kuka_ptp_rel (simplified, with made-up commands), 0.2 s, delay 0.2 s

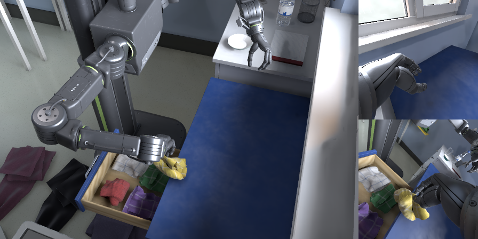R joints 77 103 -83 114 128 -80 -88, 305 -391 237, 0 1 -100, -7 100 1, 0, tips 13 38 102, 18 48 105, 3 47 104, -10 43 102, -23 45 92. L joints 99 45 -95 108 85 -38 61, 532 25 333, -14 -56 -82, -95 31 -5, 29, tips 13 -19 104, 18 -60 105, 3 -60 105, -10 -61 102, -23 -62 91. Torso joints 567. Base. Camera 606 -992 1217, -23 60 -77, 95 32 -3

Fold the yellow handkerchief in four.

R: PTP_REL {A1 -1.63, A2 0.06, A3 0.93, A4 -0.20, A5 0.30, A6 0.49, A7 -0.65}
L: PTP_REL {A1 -0.04, A2 0.00, A3 -0.04, A4 0.04, A5 -0.12, A6 0.05, A7 0.07}
